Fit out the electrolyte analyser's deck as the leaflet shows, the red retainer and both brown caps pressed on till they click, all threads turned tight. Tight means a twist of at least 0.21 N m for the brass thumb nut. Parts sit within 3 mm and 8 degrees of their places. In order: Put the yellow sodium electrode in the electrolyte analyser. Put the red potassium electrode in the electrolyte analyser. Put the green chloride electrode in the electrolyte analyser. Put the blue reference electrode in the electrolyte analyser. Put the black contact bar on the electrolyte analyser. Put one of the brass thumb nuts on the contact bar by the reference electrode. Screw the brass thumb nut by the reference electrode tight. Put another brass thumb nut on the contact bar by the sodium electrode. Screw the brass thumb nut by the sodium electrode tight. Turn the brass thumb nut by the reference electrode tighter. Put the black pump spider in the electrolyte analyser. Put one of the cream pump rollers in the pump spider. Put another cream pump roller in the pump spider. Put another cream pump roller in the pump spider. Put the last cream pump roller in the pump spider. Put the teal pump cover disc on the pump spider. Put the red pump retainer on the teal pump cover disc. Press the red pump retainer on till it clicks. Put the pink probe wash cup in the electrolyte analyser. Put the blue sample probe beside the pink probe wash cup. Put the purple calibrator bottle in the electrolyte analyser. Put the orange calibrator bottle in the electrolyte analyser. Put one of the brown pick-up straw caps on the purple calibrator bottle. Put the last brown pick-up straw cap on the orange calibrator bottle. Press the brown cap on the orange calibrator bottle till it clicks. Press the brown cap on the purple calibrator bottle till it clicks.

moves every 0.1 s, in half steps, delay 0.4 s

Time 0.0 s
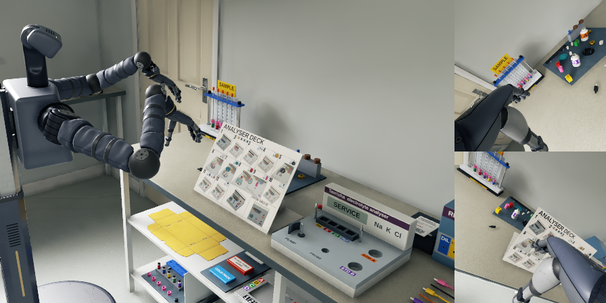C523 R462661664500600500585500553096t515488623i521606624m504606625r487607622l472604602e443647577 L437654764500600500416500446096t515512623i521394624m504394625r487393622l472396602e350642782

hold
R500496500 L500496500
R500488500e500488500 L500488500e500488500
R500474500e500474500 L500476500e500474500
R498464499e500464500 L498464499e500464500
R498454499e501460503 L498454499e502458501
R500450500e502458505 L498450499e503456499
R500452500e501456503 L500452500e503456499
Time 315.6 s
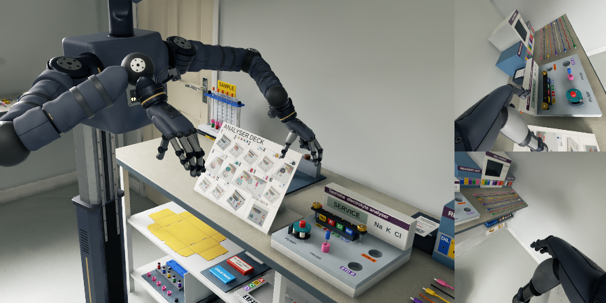C523 R478606493500600500583500444096t515488623i521606624m504606625r487607622l472604602e391592477 L566654614497600499407497536096t515512623i524394624m506394625r490460566l479461560e524593701

Le486542497
Le485546494
Le484548492
Le482552489
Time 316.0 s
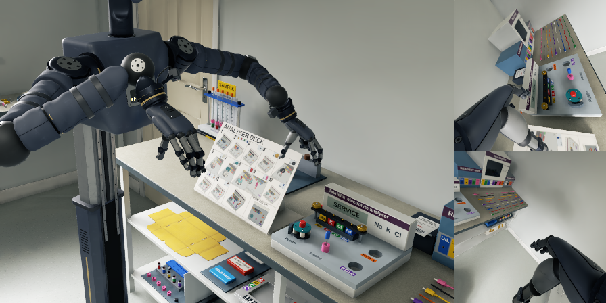C523 R478606493500600500583500444096t515488623i521606624m504606625r487607622l472604602e391592477 L566654614497600499407497536096t515512623i524394624m506394625r490460566l479461560e522600701

Le479558486
Le476562481
Le480548482
hold
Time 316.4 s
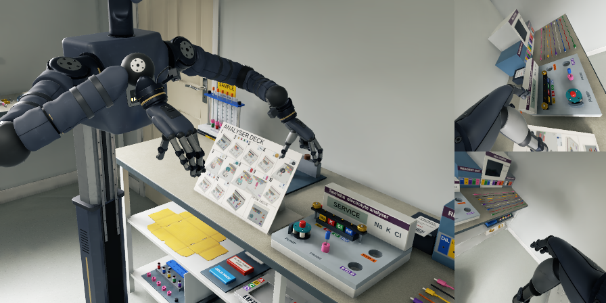C523 R478606493500600500583500444096t515488623i521606624m504606625r487607622l472604602e391592477 L566654614497600499407497536096t515512623i524394624m506394625r490460566l479461560e519609701

hold
hold
L495480511500498498500t500490501i500507501m500505500
L490460524t500484501i500514501m500512500
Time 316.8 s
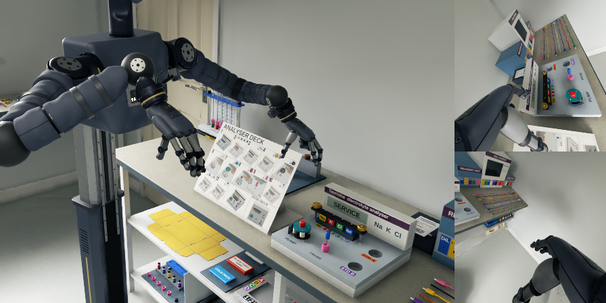C523 R478606493500600500583500444096t515488623i521606624m504606625r487607622l472604602e391592477 L566654614497600499407497536096t515512623i524394624m506394625r490460566l479461560e514621697

L482444547500498500500i500514501m500512500
L478442562500496500500t500494500i500504500m500511500
L478460561500496500500t500498500i500503500m500505500e481414565
L481486551500496500500m500503500e479414557
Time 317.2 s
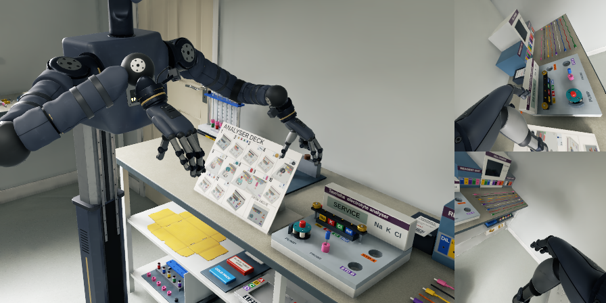C523 R478606493500600500583500444096t515488623i521606624m504606625r487607622l472604602e391592477 L566654614497600500407497536096t515512623i524394624m506394625r490460566l479461560e514620698

L483500543500496502500e474434547
L484500539e466470535
L484500539500498500500e457516522
L481502551500496500500e437560519
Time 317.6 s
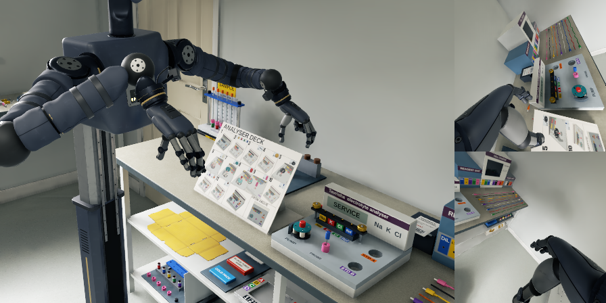C523 R478606493500600500583500444096t515488623i521606624m504606625r487607622l472604602e391592477 L562643626498600499406499533073t515497624i524408626m506409625r490460566l479461560e511606710

L475502576500492500500e406586520
L467502599502490499500
L460502616502490499500
L454504625502488499500
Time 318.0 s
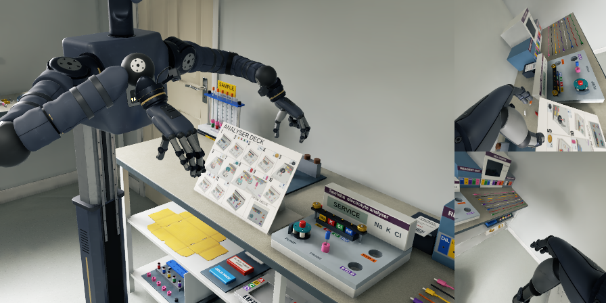C523 R478606493500600500583500444096t515488623i521606624m504606625r487607622l472604602e391592477 L558642635498600499405498531071t515496624i523410626m506410625r490460566l479461560e504600718

L454518623502488499500
L458538617500488500500
L461554614500488500500
L461564612502488499500e384532460
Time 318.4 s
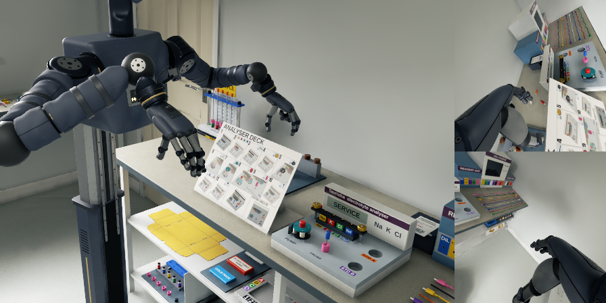C523 R478606493500600500583500444096t515488623i521606624m504606625r487607622l472604602e391592477 L553643651498600499403499526071t515496624i523410626m506410625r490460566l479461560e480617721

L462570608502490499500e400528456
L463572606500490500500e420532449
L462570608500490500500e436526451
L463570606500490498500e449514464
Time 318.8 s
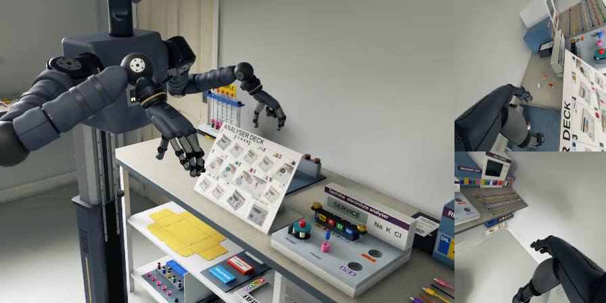C523 R478606493500600500583500444096t515488623i521606624m504606625r487607622l472604602e391592477 L542650680499600499401499516071t515496624i523410626m506410625r490460566l479461560e450624719

L463570606502490499500e460498479
L462570608502490500500e472496489
L464572602502492500500
L466574593500494498500
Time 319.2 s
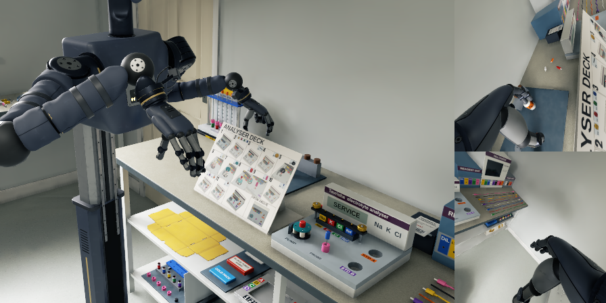C523 R478606493500600500583500444096t515488623i521606624m504606625r487607622l472604602e391592477 L534665703500600499400500509071t515496624i523410626m506410625r490460566l479461560e432631709

L475568572500496498500
L483560551502496500500
L491544529
L495530513
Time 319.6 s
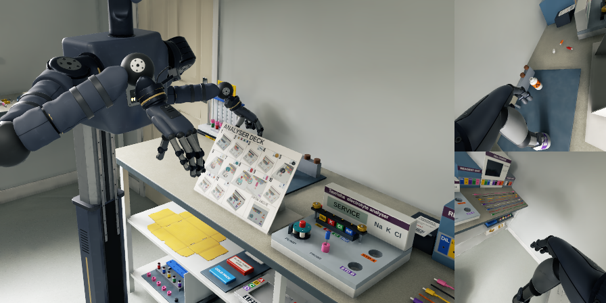C523 R478606493500600500583500444096t515488623i521606624m504606625r487607622l472604602e391592477 L527678723500600499400500502071t515496624i523410626m506410625r490460566l479461560e426631706

L499514504
hold
L500500500
hold
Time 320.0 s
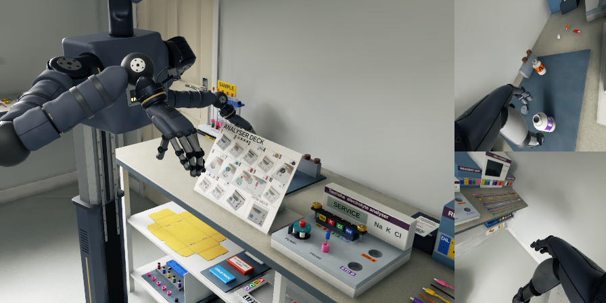C523 R478606493500600500583500444096t515488623i521606624m504606625r487607622l472604602e391592477 L522692737500600500400500499071t515496624i523410626m506410625r490460566l479461560e427632705

Lt500497500i500502500m500502500
L500508500t500494500i500504500m500505500
L498516501i500504500m500505500
L498524501t500495500i500504500m500505500
L498530501t500495500i500504500m500505500
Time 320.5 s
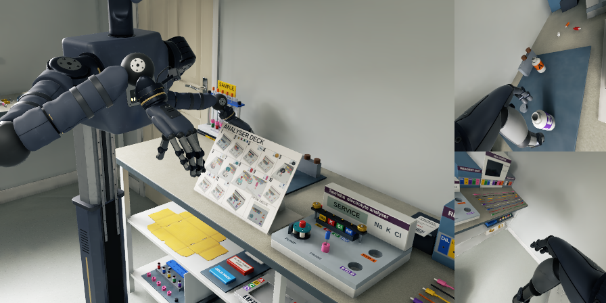C523 R478606493500600500583500444096t515488623i521606624m504606625r487607622l472604602e391592477 L522695738500600500400500499071t515496624i523410626m506410625r490460566l479461560e428633705

L500530500i500505500m500505500
L500526500t500496500i500505500m500505500
L500520500t500496500i500505500m500505500
L500514500t500496500i500505500m500505500
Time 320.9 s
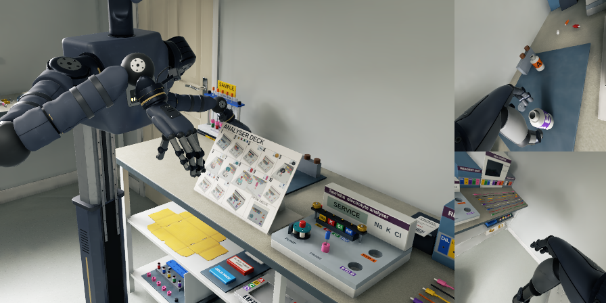C523 R478606493500600500583500444096t515488623i521606624m504606625r487607622l472604602e391592477 L521699738500600500400500499059t515490624i523415626m506416625r490460566l479461560e429634704

L500508500t500496500i500505500m500505500
Lt500496500i500505500m500505500
L500500500i500505500m500505500
Lt500496500i500505500m500505500
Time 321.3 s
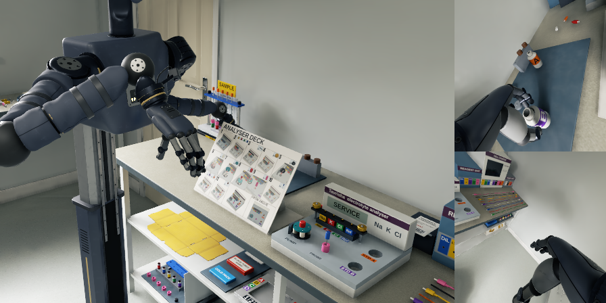C523 R478606493500600500583500444096t515488623i521606624m504606625r487607622l472604602e391592477 L521704738500600500400500499048t515485624i523421626m506422626r490460566l479461560e430636703

Lt500501500i500505500m500501500
Li500506500
Lt500496500i500502500m500503499
Lt501486498i500504499m500507498r500500498l500500498
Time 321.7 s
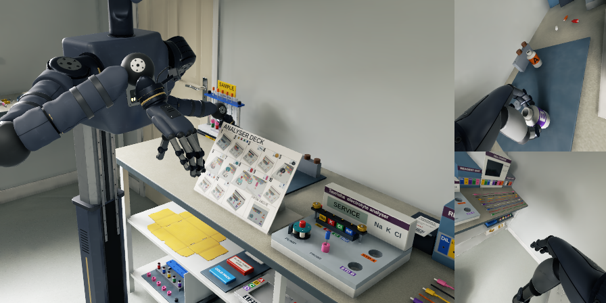C523 R478606493500600500583500444096t515488623i521606624m504606625r487607622l472604602e391592477 L521705738500600500400500499038t515481624i523428626m506428626r490460566l479461560e431636703

Lt501484498m500507498r500500497
Lt501487497m500506498l501500497
Lt501486497i499506498m500507498r500500497
Lt500485497i499507498m500508498r500500497l501500497
Lm500508497
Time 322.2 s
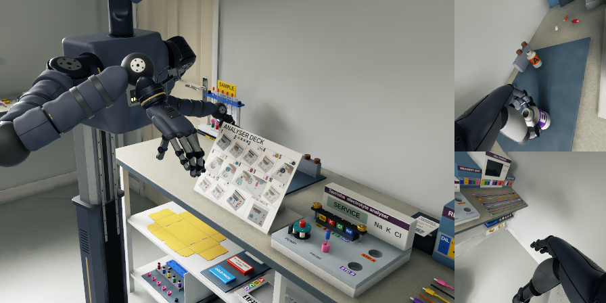C523 R478606493500600500583500444096t515488623i521606624m504606625r487607622l472604602e391592477 L521704738500600500400500499037t515482625i524431626m506430625r490460566l479461560e431636703

Lr500500497l500500498
Lt501484496m500509497l500500498
L500498500t501483496i499507498r500499497l500500498
L500488500l500499498
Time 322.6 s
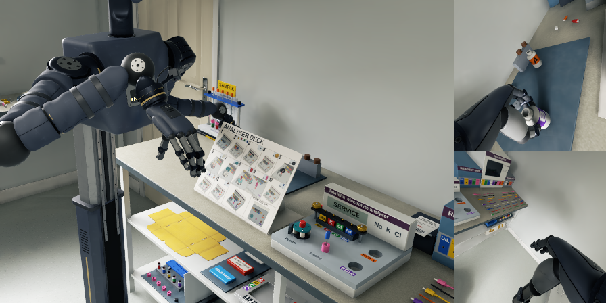C523 R478606493500600500583500444096t515488623i521606624m504606625r487607622l472604602e391592477 L521705738500600500400500499034t516479624i524431625m506430625r490460562l479461556e431636703

L500476500i499508498m499509497
L504456491t501482496r499499499l500499499
L512436478500502500500t501481496m499510497l500499499
L520416462t502479495i499509498r500499499
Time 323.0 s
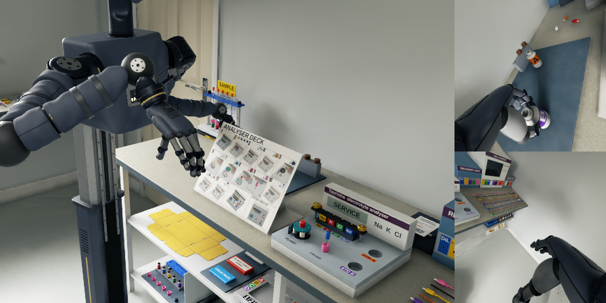C523 R478606493500600500583500444096t515488623i521606624m504606625r487607622l472604602e391592477 L521705738500600500400500499034t515479624i524431625m507430625r490460559l479461554e431636703

L529404450500504500500r500499499l500499499
L540406432500506500500m500511497r500498499
L548414417498508500500e519498513
L552422410498508500500
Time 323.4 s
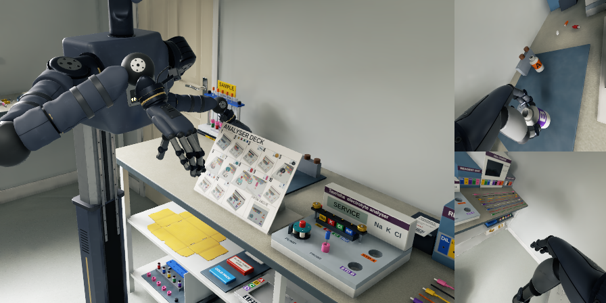C523 R478606493500600500583500444096t515488623i521606624m504606625r487607622l472604602e391592477 L522696736500600500400500500034t515479624i524431625m506430625r490459557l478459552e428633705

L554424409500508500500
L554424409500510500500
L552424408500510500500
L552424410500510500500
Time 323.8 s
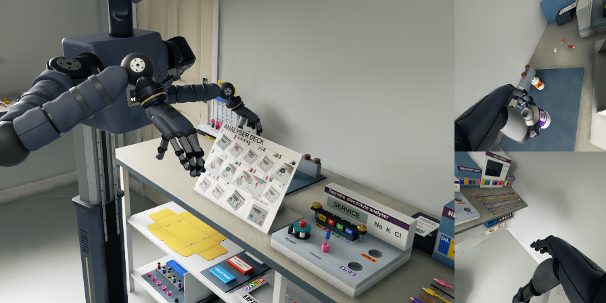C523 R478606493500600500583500444096t515488623i521606624m504606625r487607622l472604602e391592477 L529679725500600501400500503033t516479624i524431625m506430625r490457556l478458551e429630708

L552424410500510500500
L552424408500508500500
L552424408500508500500
L548430417498508500500
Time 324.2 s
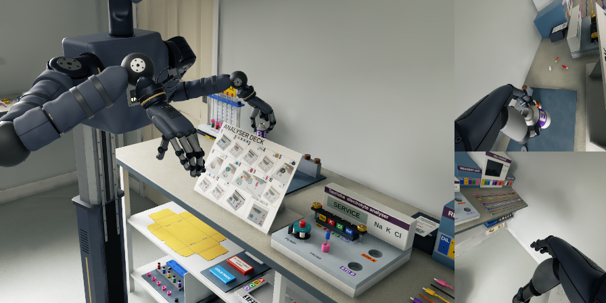C523 R478606493500600500583500444096t515488623i521606624m504606625r487607622l472604602e391592477 L542660703501600501401500510033t516479624i524431625m506430625r490457556l478458551e440630713

L541440428498506500500
L533452442500504500500
L523462458
L512478476
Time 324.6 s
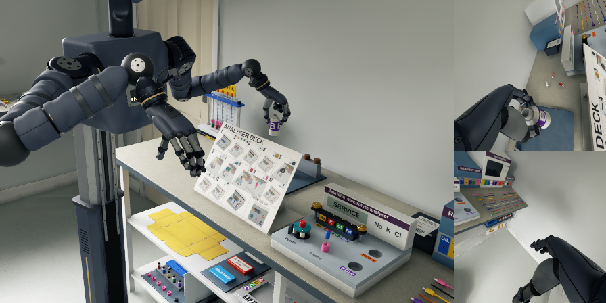C523 R478606493500600500583500444096t515488623i521606624m504606625r487607622l472604602e391592477 L553644683501600501401500517033t516479624i524431625m506430625r490457556l478458551e462627718

L504492493498502500500
hold
hold
hold
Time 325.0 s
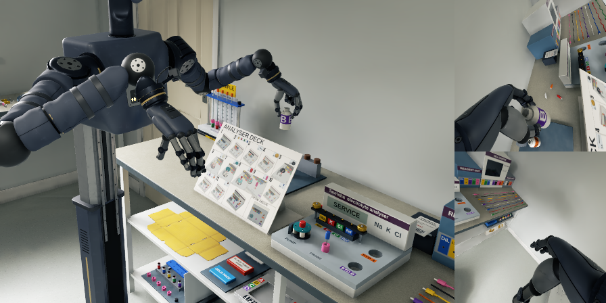C523 R478606493500600500583500444096t515488623i521606624m504606625r487607622l472604602e391592477 L560634671501600501402500520033t516479624i524431625m506430625r490457556l478458551e479620720

B500500492
B500500476
R499500498 L501498496 B500500457
R495500495 L499498494 B500500444
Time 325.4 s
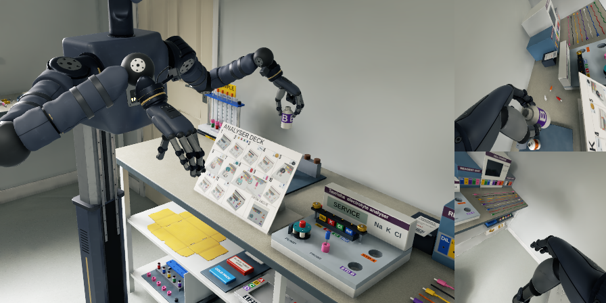C523 R478606493500600500583500444096t515488623i521606624m504606625r487607622l472604602e391592477 L561633670501600501402501521033t516479624i524431625m506430625r490457556l478458551e480620720

Lt500480495i498509498m500511496 B500500439
B500500443
B500500454
B500500470
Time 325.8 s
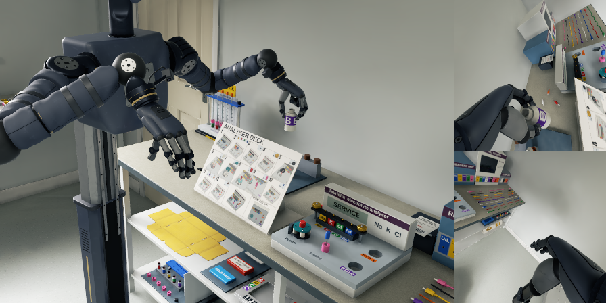C523 R471606489500600500579500438096t515488623i521606624m504606625r487607622l472604602e382592478 L564633661501600500404501527033t516479624i524431625m506430625r490457556l478458551e487620716

B502500488
R504500504 L502500506 B512500500
B527500503
R508504494 B538500502
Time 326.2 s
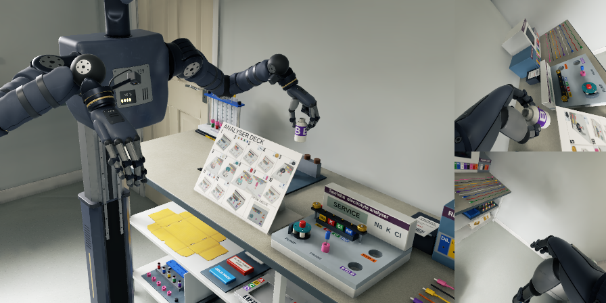C523 R448606481500600500568500426096t515488623i521606624m504606625r487607622l472604602e360592485 L569632634501600501409501542033t516479624i523431625m506430625r490457556l478458551e503619702

B539500501
B529500500
B513500500
hold
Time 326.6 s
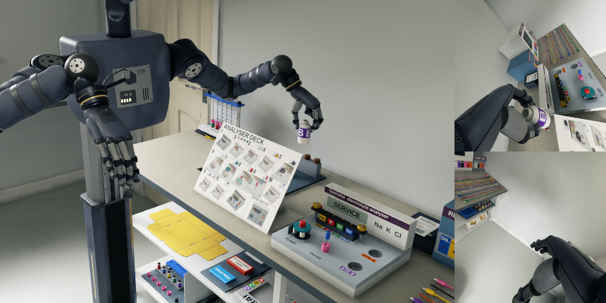C523 R448605479501600499566499425096t515488623i521606624m504606625r487607622l472604602e361592483 L572632630501600500410501544033t515479624i523431625m506430625r490457556l478458551e508620697

L478492524
hold
hold
hold
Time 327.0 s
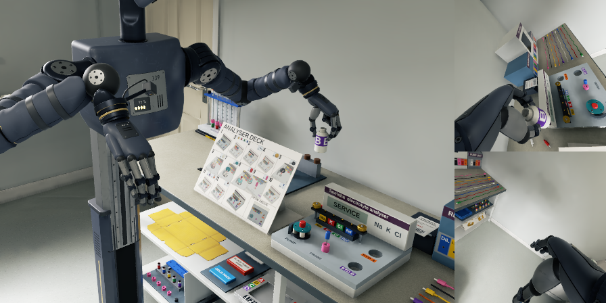C523 R461608464499600501566502425096t515488623i521606624m504606625r487607622l472604602e369592473 L584634616500600501410499544033t515479624i523431625m506430625r490457556l478458551e516619688

hold
hold
hold
hold
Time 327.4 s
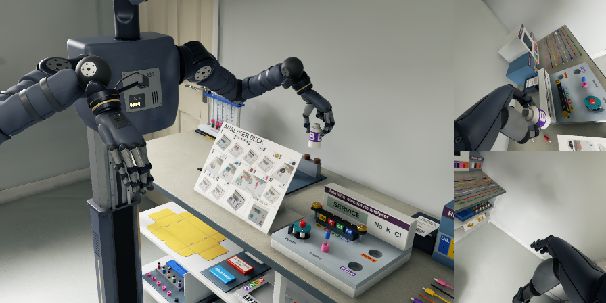C523 R456605470501600499566499425096t515488623i521606624m504606625r487607622l472604602e369592474 L579632622501600500410501544033t515479624i523431625m506430625r490457556l478458551e515620688

hold
E510501
E535501
E566502
